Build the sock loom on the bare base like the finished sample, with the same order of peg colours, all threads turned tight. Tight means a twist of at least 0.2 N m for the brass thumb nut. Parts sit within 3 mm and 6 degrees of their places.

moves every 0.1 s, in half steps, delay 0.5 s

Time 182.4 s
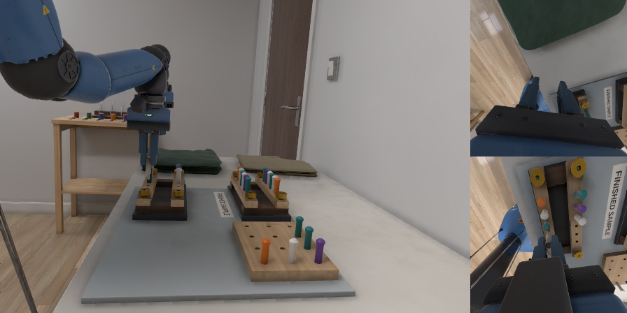C511 R451547449500600500599500515013e431497372 L439538517500600500593500462038e394502455

R500516500
R500514500
R500512500
hold
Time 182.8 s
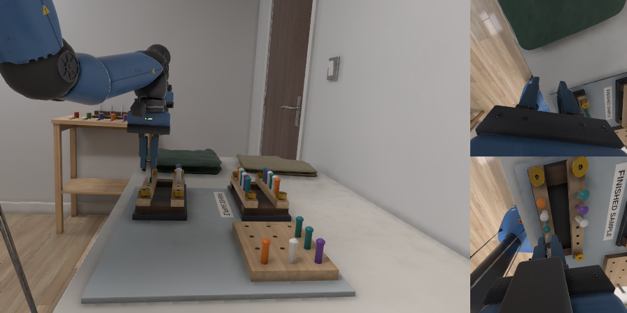C511 R451550449500600500599500515013e431497372 L439538517500600500593500462038e394502455

hold
hold
R500500500500500500515
hold
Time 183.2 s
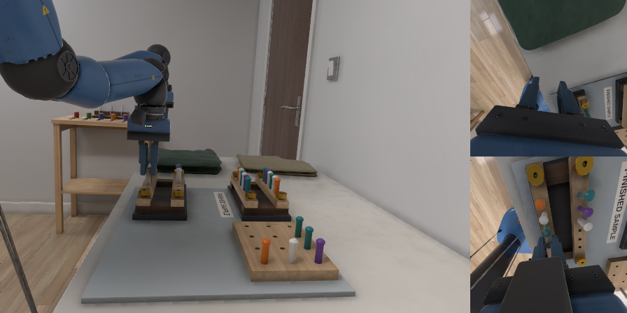C511 R451554449500600500599500515013e431497372 L439538517500600500593500462038e394502455

hold
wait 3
R498494499
R499486497
R501476498
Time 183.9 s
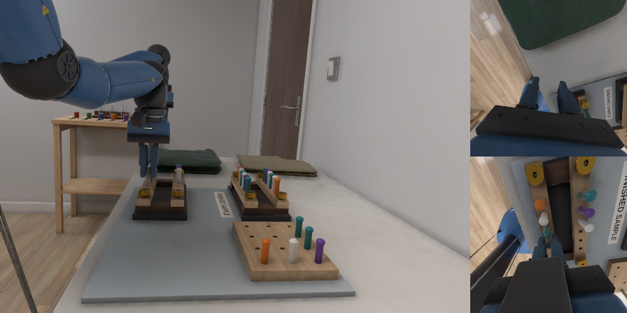C511 R451555449500600500599500515016e431497372 L439538517500600500593500462038e394502455

R501466498
R513468494
R535478482
R561488465
